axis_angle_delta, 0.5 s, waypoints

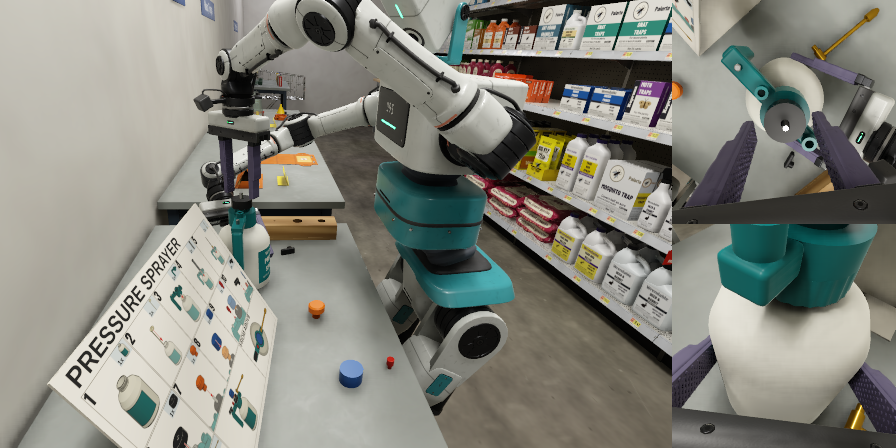R 459 -55 61, -33 75 -57, 92 40 -1, 123. L 457 -52 240, 0 0 -100, 80 -60 0, 59. Base. Camera 399 787 536, -17 -90 -41, -98 16 6

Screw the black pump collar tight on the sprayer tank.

right position: 0.0 0.0 0.0; rotation: -0.45 -0.48 -0.75 0.1; gripper: 11.9
left position: 0.0 0.0 -2.0; rotation: -0.44 -0.88 0.16 0.1; gripper: 5.2
